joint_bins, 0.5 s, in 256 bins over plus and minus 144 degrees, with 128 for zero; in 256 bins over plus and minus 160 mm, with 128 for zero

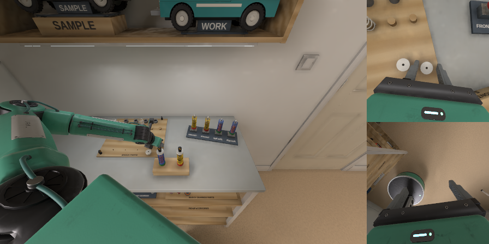R joints 12 78 -16 125 -102 93 -142, 413 -428 145, 0 0 -100, 0 -100 0, 110. L joints 68 80 -103 119 36 -48 -108, 499 439 26, 50 7 -87, 14 -99 1, 47. Torso joints 661. Base. Head 31 41. Camera 126 43 660, 64 38 -66, 51 -86 0

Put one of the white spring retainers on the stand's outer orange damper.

128 128 128 128 128 128 128 255 128 128 128 128 128 128 128 0 128 128 128 128 128 128
